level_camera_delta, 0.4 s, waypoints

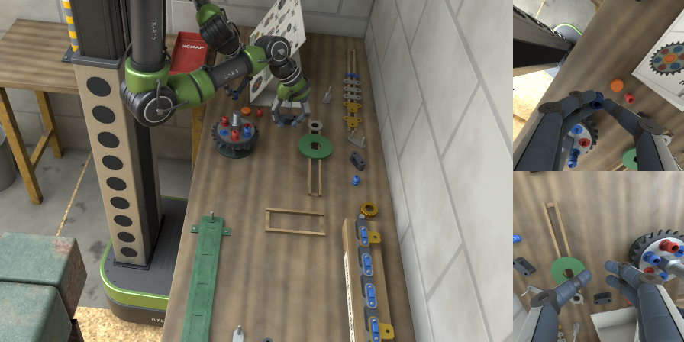R 163 924 1083, -1 100 0, -99 -1 14, 18, tips 0 -18 145, 12 17 147, -12 17 147. L 11 965 1265, 0 100 0, 87 0 49, 10, tips 0 14 145, 12 -12 146, -12 -13 147. Base. Camera 1894, 6 72 69, 100 -8 0

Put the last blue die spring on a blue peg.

R627517451499548499499t500500500i500500500m500500500 L509473436499585500490t500495499i500504499m500505498 B500500500
